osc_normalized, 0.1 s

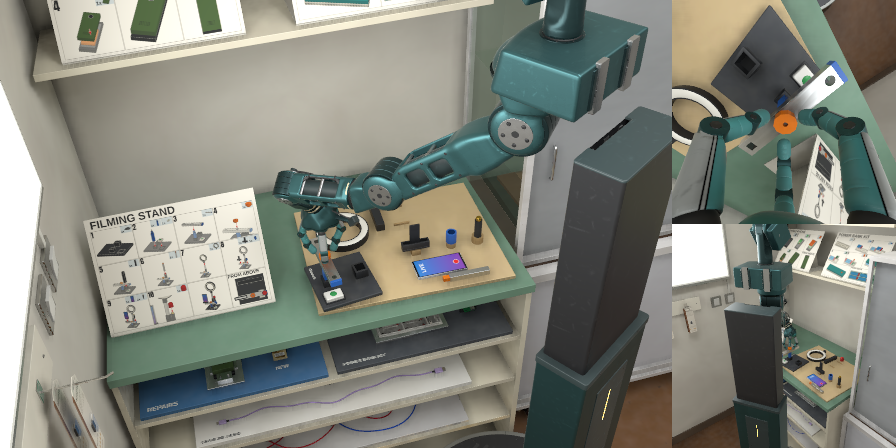R 558 84 136, -2 0 -100, 17 99 0, 40, tips 0 -28 152, 24 14 152, -25 14 153. Base. Camera -513 991 1375, 58 -51 -64, -71 -70 -7

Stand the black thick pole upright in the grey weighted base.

[0.032, -0.065, 0.062, -0.006, 0.002, 0.035, 0.33, 0.000, -0.013, -0.002, 0.013, 0.006, 0.000, -0.008, 0.006, 0.000, 0.000, 0.000, 0.000]
